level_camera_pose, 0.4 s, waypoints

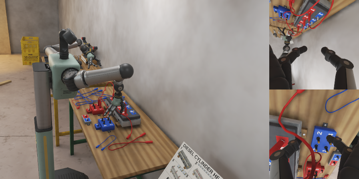R -62 873 1584, 0 100 -1, -76 -1 -65, 60, tips 0 -40 145, 23 103 129, 0 38 147, -23 100 132. L -297 648 2120, 69 54 -49, 58 0 82, 34, tips 0 27 145, 23 -103 129, 0 -25 147, -23 -103 129. Base. Camera 1026, 3 38 92, 100 -9 0
R484718646500600499424499435060t500500500i500500500m500500500r500500500 L426662780569554451558500582034t500500500i500500500m500500500r500500500 B500500500

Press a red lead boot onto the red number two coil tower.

R485691646500600499424499435070t500495500m500505500r500503497
